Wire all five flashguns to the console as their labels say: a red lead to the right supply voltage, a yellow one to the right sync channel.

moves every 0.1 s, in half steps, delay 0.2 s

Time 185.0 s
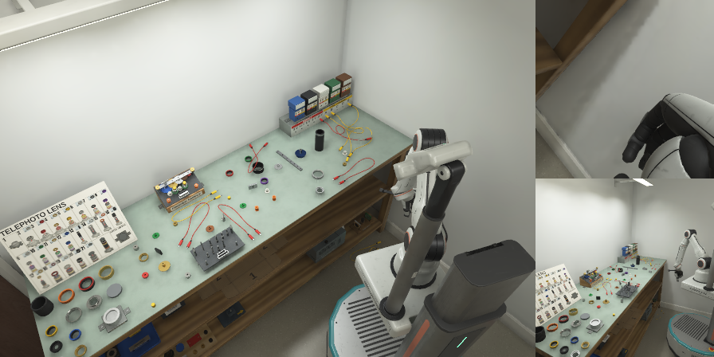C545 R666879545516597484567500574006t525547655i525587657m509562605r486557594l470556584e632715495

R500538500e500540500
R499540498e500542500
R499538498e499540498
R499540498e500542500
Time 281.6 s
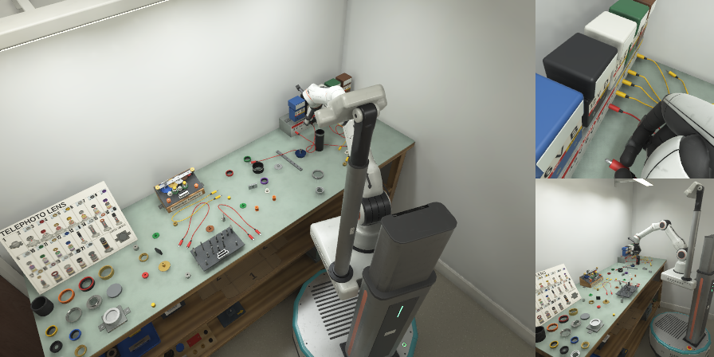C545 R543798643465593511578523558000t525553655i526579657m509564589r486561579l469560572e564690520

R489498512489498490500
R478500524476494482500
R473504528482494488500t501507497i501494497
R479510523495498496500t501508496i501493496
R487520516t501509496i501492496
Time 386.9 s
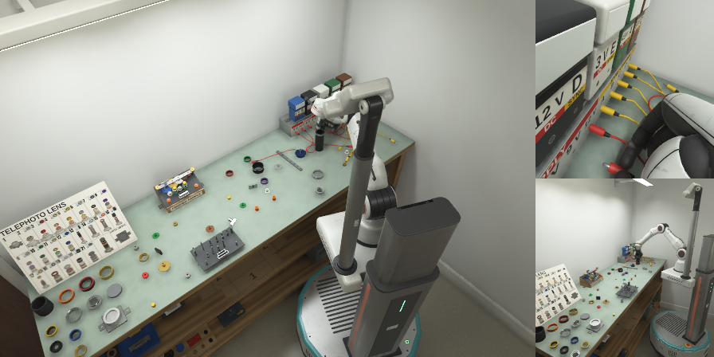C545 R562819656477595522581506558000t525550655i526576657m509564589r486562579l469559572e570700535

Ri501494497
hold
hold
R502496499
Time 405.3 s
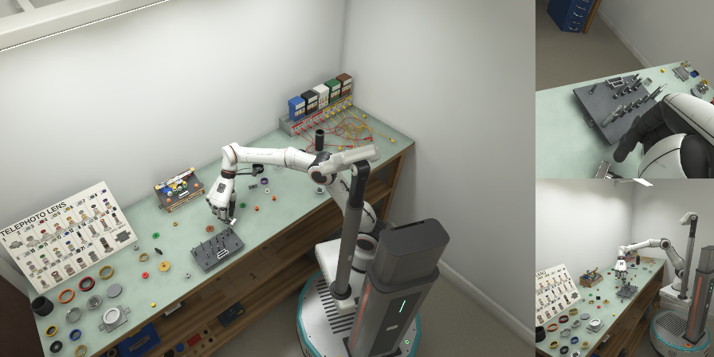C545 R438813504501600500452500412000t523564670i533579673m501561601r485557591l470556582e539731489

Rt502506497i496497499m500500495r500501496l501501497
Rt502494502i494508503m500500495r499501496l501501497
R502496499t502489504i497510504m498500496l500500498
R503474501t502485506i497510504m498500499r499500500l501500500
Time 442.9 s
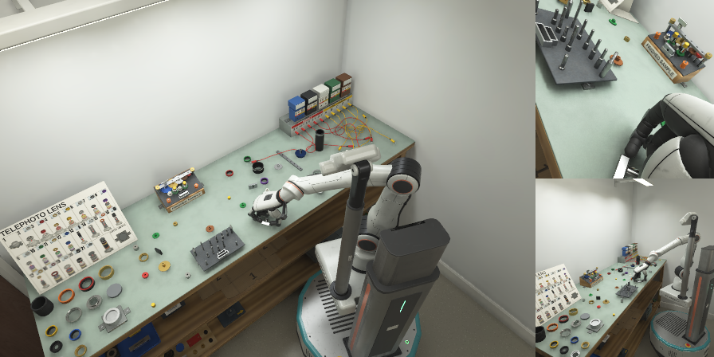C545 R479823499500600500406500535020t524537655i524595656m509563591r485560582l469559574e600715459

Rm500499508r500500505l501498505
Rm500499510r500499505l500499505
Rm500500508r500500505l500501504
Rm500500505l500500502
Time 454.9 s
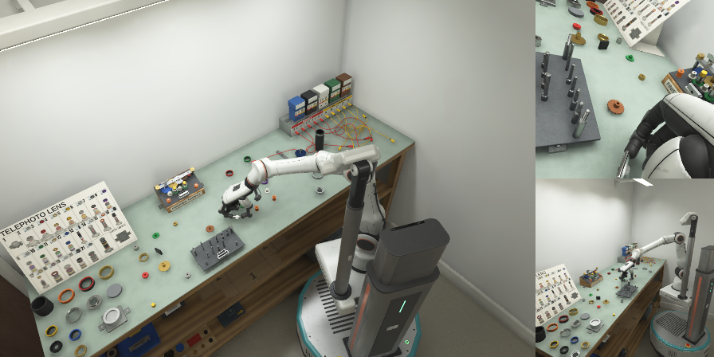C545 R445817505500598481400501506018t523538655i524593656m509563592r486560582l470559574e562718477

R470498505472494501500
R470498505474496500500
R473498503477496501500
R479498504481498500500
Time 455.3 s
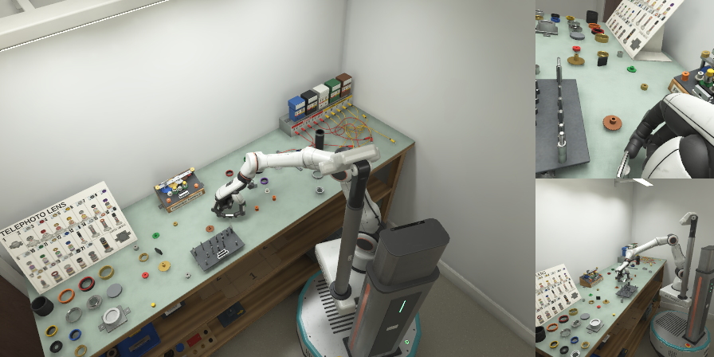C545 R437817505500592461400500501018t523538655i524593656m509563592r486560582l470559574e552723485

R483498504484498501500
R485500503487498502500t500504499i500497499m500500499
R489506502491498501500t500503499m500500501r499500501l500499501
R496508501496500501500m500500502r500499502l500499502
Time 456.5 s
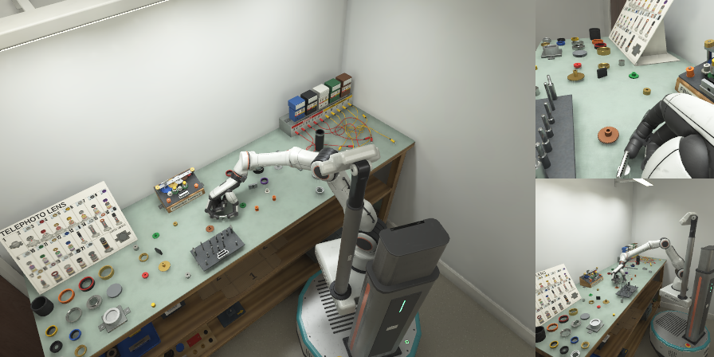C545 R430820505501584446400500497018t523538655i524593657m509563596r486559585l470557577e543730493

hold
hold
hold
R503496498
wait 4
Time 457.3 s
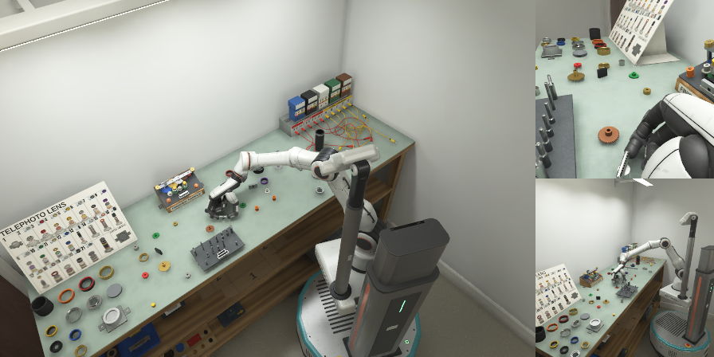C545 R431820505501584446400500497018t523538655i524593657m509563596r486559585l470557577e543730493

R502502499
R502504499
R502504499
hold
R502500499
R502500499
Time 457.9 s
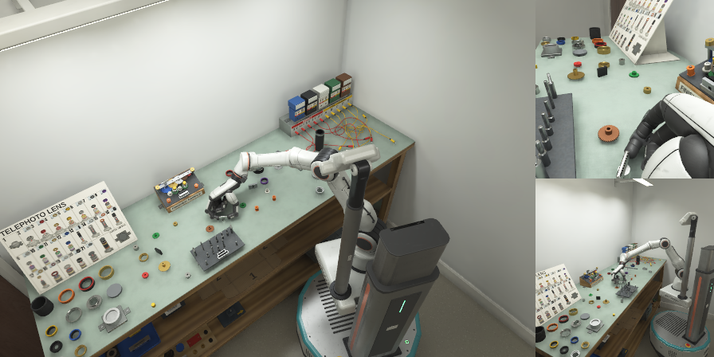C545 R431821505501584446400500497018t523538655i524593657m509563596r486559585l470557577e543730493

R502500499
hold
hold
Rt500502499i500499499
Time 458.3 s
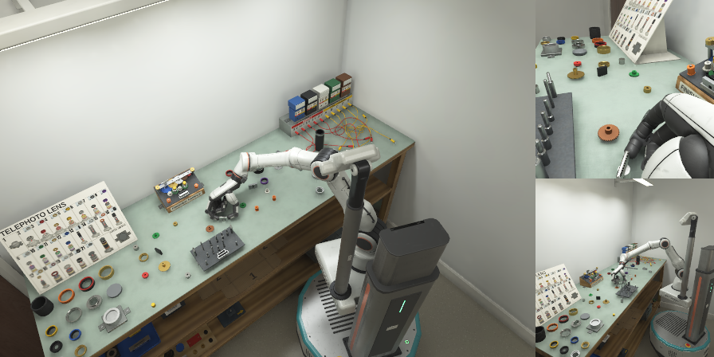C545 R431821505501584446400500497018t523538655i524593657m509563596r486559585l470557577e542730493

Rt500501500i500499500
Rt500499500i500501500
Rt500498500i500501500
Rt500497500i500502500
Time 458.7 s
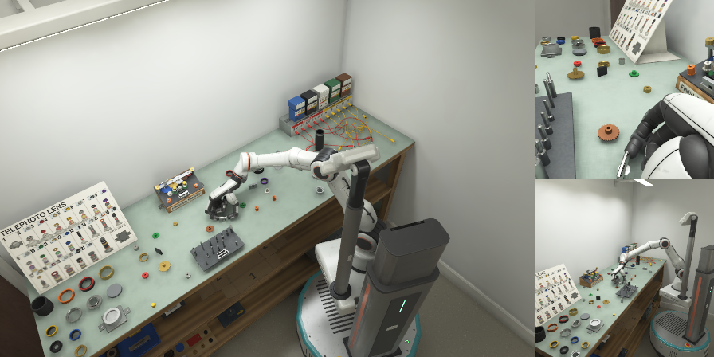C545 R431821505501584446400500497019t523538655i524594657m509563596r486559585l470557577e542730493

Rt500497500i500503500
Rt499496500i499505500m500500503r500499503l500499502
Rt500498500m500499506r500498504l501498503
Rm500499507r500498504l501499505
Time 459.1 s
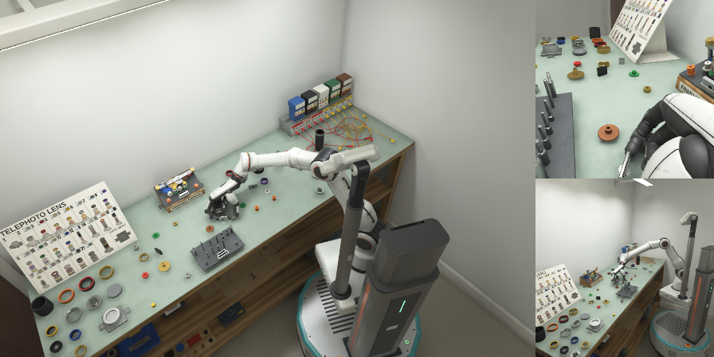C545 R431821505501584446400500497025t523534655i524598657m509563597r486558586l469556578e542730493

Rr500500503l500501504
Rm500500503r500500503l500500502
Rr500500503l500500502
Rr500500503
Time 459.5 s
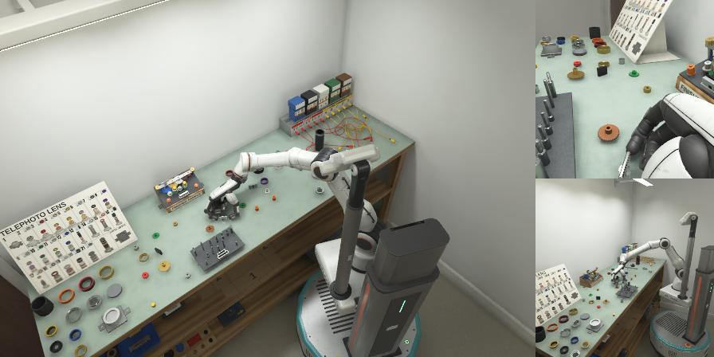C545 R431821505501584446400500497026t523533655i523600657m509562605r486557592l469556583e542730493

hold
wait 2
R502498499507500500500
R503496498516500499500
R502494496522502500500
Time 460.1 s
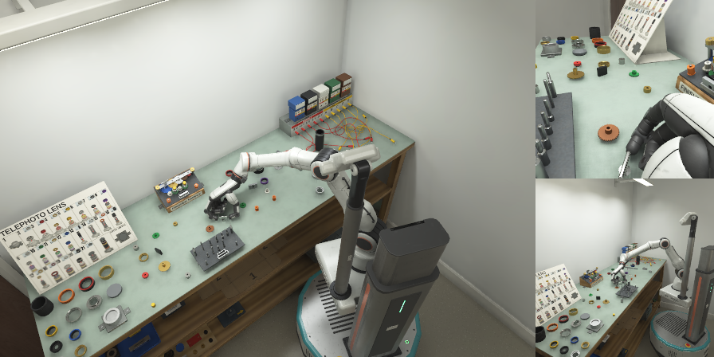C545 R430822505501585447400500497026t523533655i523600657m509562605r486557594l469556584e543730492

R502494496527502501500
R504494495530500502500
R505494497532500501500
R505494497532500501500
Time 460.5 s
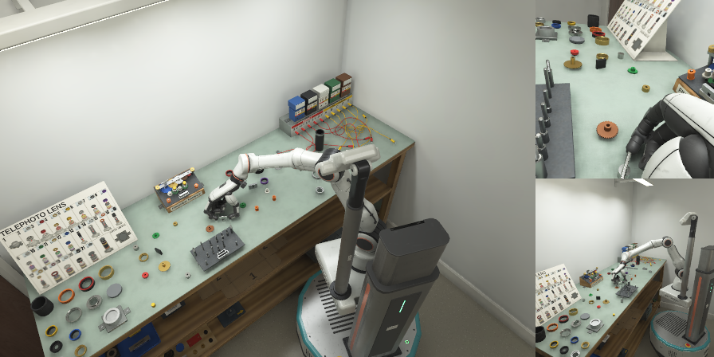C545 R431821506501593464400500498026t523533655i523600657m509562605r486557594l469556584e547726487

R504494495532500501500
R502494496530500502500
R502494496527500501500
R503496498523502499500
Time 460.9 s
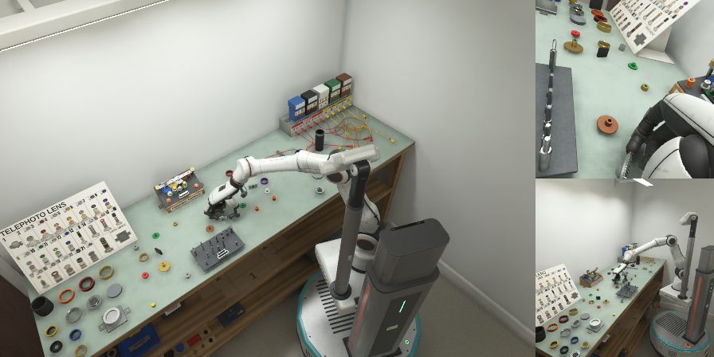C545 R431821507500599489400500499026t523533655i523600657m509562605r486557594l469556584e552722480

R503496498520502501500
hold
hold
R500498500502498499500
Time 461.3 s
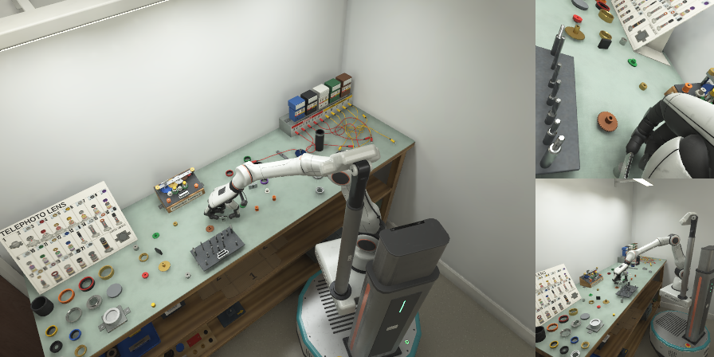C545 R431820507500600500400500500026t523533655i523600657m509562605r486557594l469556584e555720477

hold
R502498499500500500500
Rt500501500i500499500
R502498499500498500500
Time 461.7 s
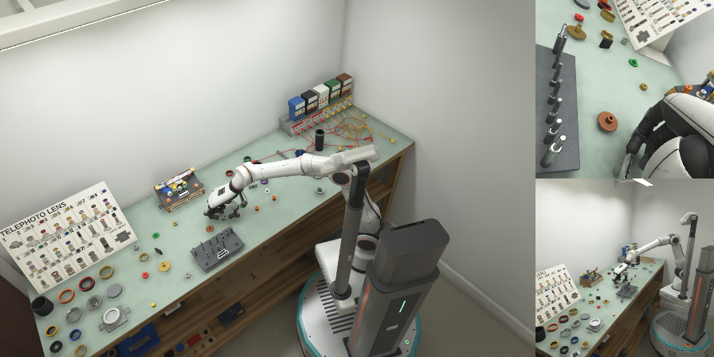C545 R431820507500600500400500499026t523533655i523600657m509562605r486557594l469556584e555720477

R499498498500496500500t501504500i500497500
Rt501506500i501494500
hold
Rt501503500i501494500
Rt500499499i500498499
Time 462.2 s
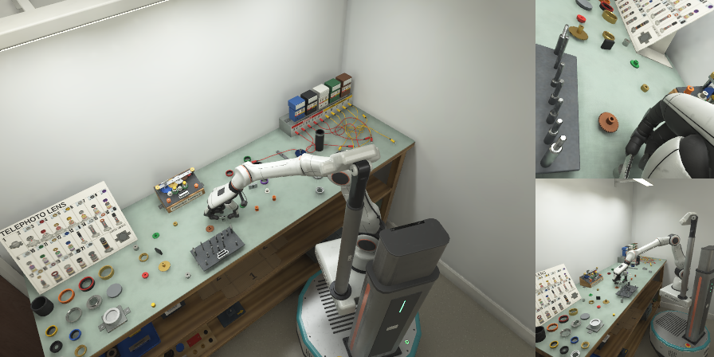C545 R431820507500600501400500497019t524538655i524595657m509562605r486557594l469556584e554720477

Rt500501498i500497498m500500498r500501497l501500498
Rt500503498i501497498m500500495r500500496l501501496
Rr500500496
Rt500505499i500496499m500500495r500500496l501501496
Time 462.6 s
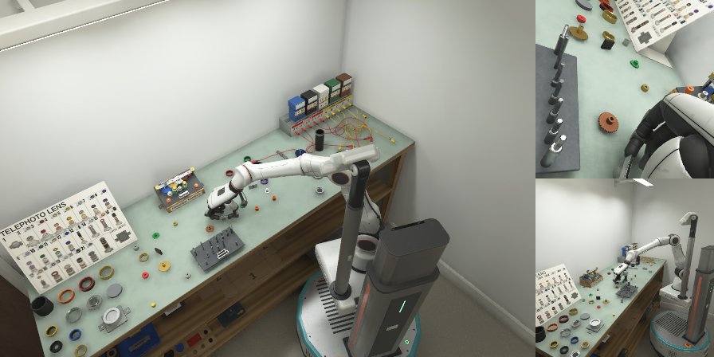C545 R431820507500600500400500497018t524538654i525593656m509562601r486557590l470556581e554720477

Rm500500496r500500496l501501497
Rm500500496r500501496l501501497
Ri501495498m500500496r500501496l500501497
Rt501504499m500500496r499501496l500501497
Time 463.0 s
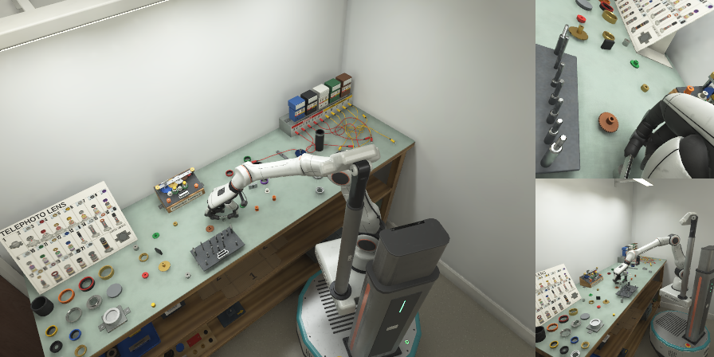C545 R431820507500600500400500497018t524538654i524593656m509562596r486557586l470557578e554720477

R502498499500498500500m500500496r499501496l500501497
R501496502500490500500m500501496l500501497
R502496503500482500500r500502498l500501498
R502496506500476500500m500502498r500502498
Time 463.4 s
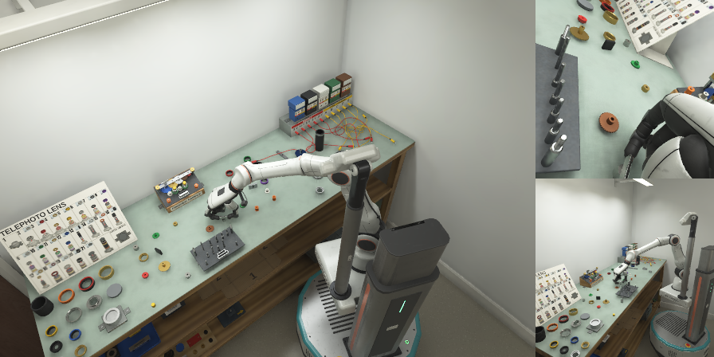C545 R431820507500600501400500494018t524538654i524593656m509562591r486558581l469559574e554721477

R502496506498474501500
R502496506498472501500
R501496504500470500500
R502498503500468500500
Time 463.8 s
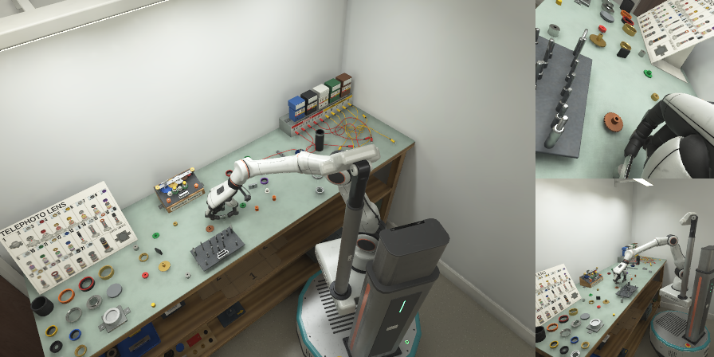C545 R431820508500600501403500475019t524538654i524593656m509564589r486560580l469560573e551722480

R502500503498466501500
R502498506497464499500
R502498506499464498500
R502500503499464498500
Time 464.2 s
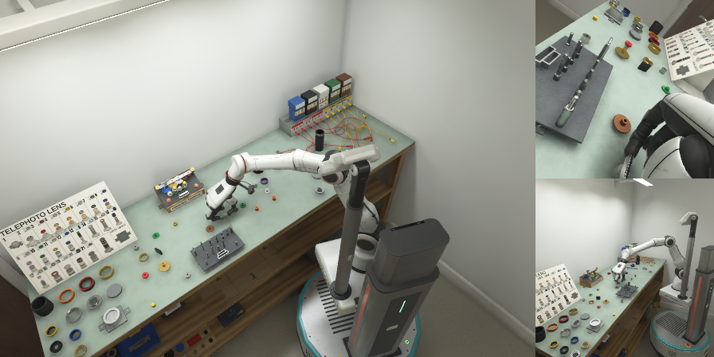C545 R431819509500600501413500450019t524538654i524593656m509564589r486560580l469560573e546726485

R503500501499464498500
R500498500500462500500
R500498500500462500500
R502500499499464498500
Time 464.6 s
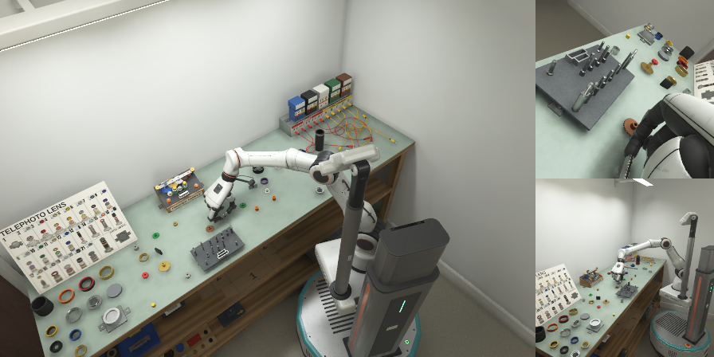C545 R431819509499600501431500427019t524538654i524593656m509564589r486560580l469560573e539731489

R502500499499466498500
R502498499499466498500
R502498499499466498500
R501500497499466498500
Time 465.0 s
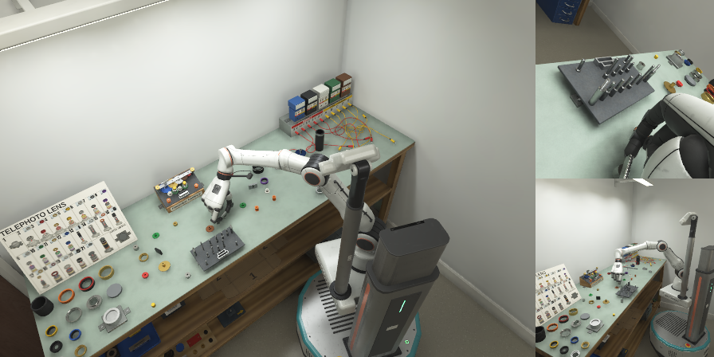C545 R431820509499600501454500411019t524538654i524593656m509564589r486560580l469560573e532738493

R501500497499468498500
R502500499501472497500
R502500499501474497500
R502502496500474500500
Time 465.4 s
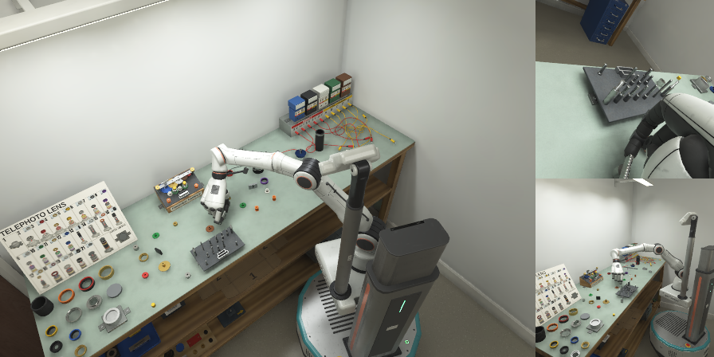C545 R430820509499600500477500403019t524538654i524593656m509564589r486560580l469560573e525745496

R502502496500478500500
R502500499501488497500
R502500499
R502500499
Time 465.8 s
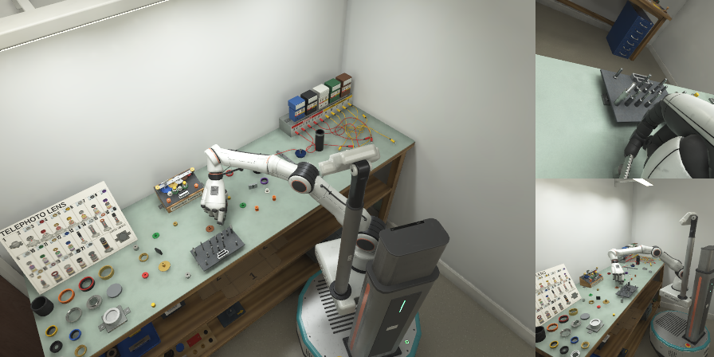C545 R430820509500600500492500400019t524538654i524593656m509564589r486560580l469560573e521751496

hold
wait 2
Rt500502499i500498499
Rt501500500i500499500
Rt500499500i500501500
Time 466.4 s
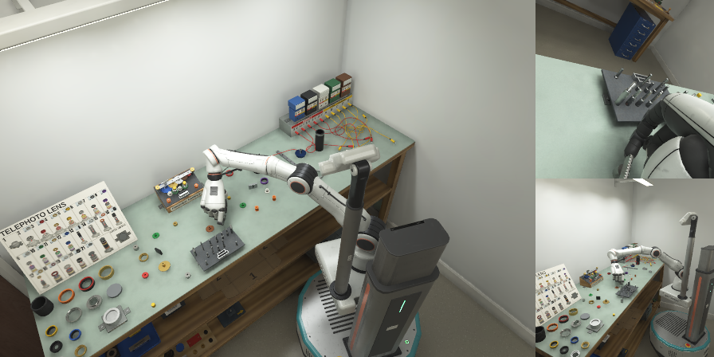C545 R430820509500600500492500400019t524538654i524593656m509564589r486560580l469560573e520751497

Rt500498500i500502500
Rt499498500i500502500
Rt499497500i499503500
Ri499504500m500499503r500499502l500499502
Rm500498509r500499505l501497504
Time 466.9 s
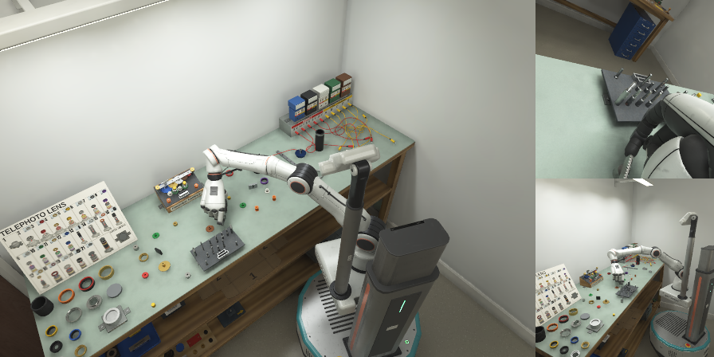C545 R430820509500600500492500400023t524535654i524596656m509564589r486560580l469560573e520751497

Ri500502500m500497511r500499505l501497508
Rm500499510r500498509l500499505
Rm500500507l500500504
Rr500499506l500500502
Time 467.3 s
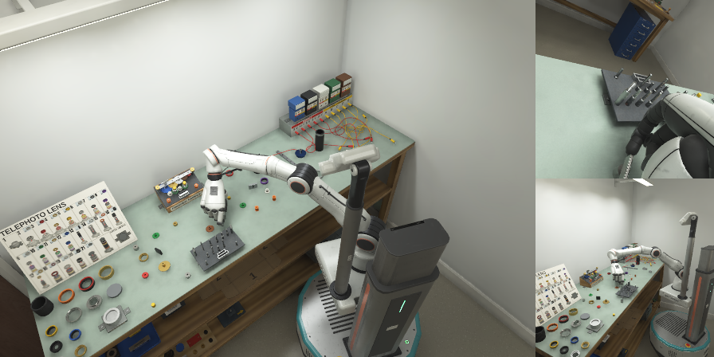C545 R430820509500600500492500400025t523533654i524599656m509561599r486559586l469556579e520751497

R502496499l501500502
R503490498m500500501r500500502l501500502
R503480498
R502472499l500499502
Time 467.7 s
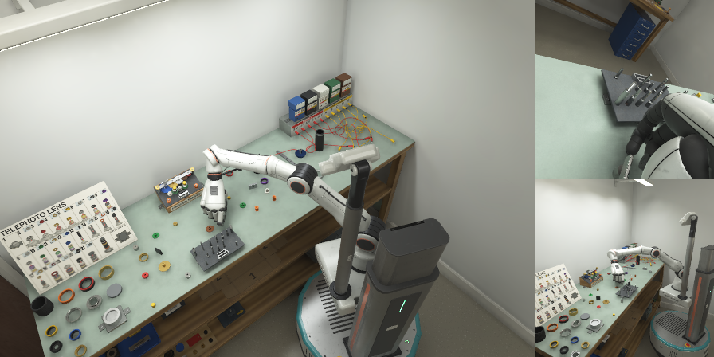C545 R430820509500600500492500400026t523533654i524600656m509562605r486557593l469557582e520751497

R503464501
R502458499
R502464499l501500501
R503484498
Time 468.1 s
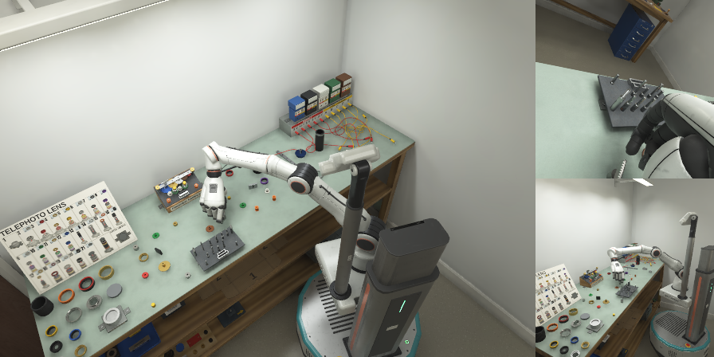C545 R430814509500600500492500400026t523533654i524600656m509561605r486557594l469556584e521751496

hold
R502498499
hold
hold
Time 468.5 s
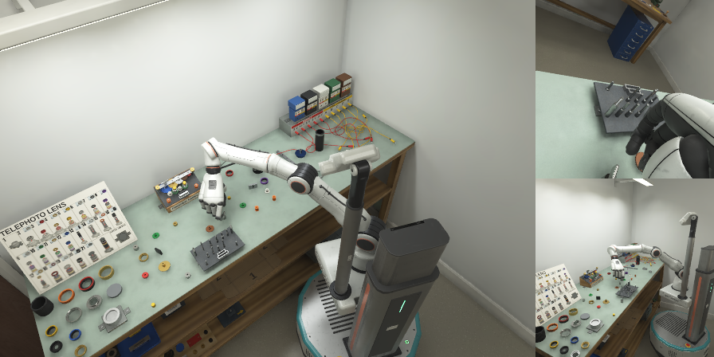C545 R430810509500600500492500400026t523533654i524600656m509561605r486557594l470556585e520751496

R502496499
R502488499e500490500
R503476498e500478500
R503466498e500468500
